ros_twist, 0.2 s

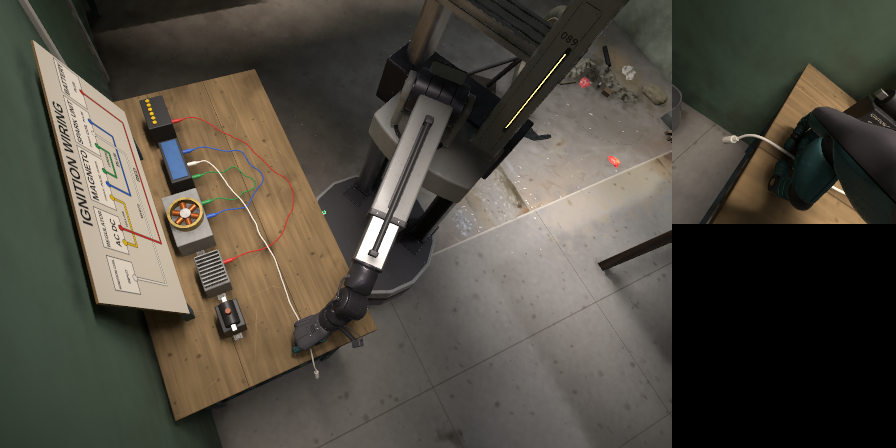R 664 160 818, 0 9 -100, 91 -40 -4, 2, tips 18 33 104, 18 63 105, 6 36 87, -8 31 78, -18 32 70. Base. Camera 847 199 2019, -39 -18 -91, -66 74 14

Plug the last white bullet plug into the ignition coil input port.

twist: {linear: {x: -0.005, y: -0.014, z: -0.008}, angular: {x: -0.01, y: -0.03, z: 0.00}}
gripper: {position: 0.002}
thumb: {thumb_x: 0.000, thumb_y: 0.000, thumb_z: 0.000}
index: {index_x: 0.000, index_y: 0.000, index_z: 0.000}
middle: {middle_x: 0.000, middle_y: 0.000, middle_z: 0.000}
ring: {ring_x: 0.000, ring_y: 0.000, ring_z: 0.000}
little: {little_x: 0.000, little_y: 0.000, little_z: 0.000}
cmd_vel: {linear: {x: 0.000, y: 0.000}, angular: {z: 0.00}}
